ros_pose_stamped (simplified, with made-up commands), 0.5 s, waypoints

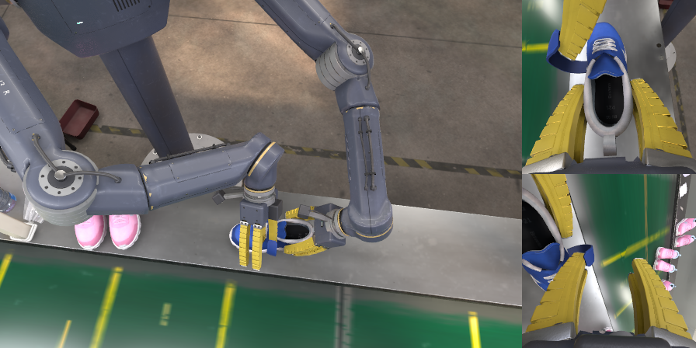R 652 70 132, 57 -30 -77, 44 -67 59, 71. L 633 173 52, -33 -55 -77, -85 52 0, 67. Camera 800 -1 952, -36 19 -91, 46 89 0
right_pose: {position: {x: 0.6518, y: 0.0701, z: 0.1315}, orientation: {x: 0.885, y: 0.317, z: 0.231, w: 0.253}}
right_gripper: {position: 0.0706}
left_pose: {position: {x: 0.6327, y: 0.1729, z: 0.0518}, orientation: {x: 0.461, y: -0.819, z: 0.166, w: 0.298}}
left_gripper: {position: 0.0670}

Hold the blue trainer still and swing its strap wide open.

right_pose: {position: {x: 0.6816, y: 0.0510, z: 0.1081}, orientation: {x: 0.884, y: 0.317, z: 0.232, w: 0.253}}
right_gripper: {position: 0.0701}
left_pose: {position: {x: 0.6325, y: 0.1729, z: 0.0526}, orientation: {x: 0.461, y: -0.819, z: 0.166, w: 0.299}}
left_gripper: {position: 0.0462}
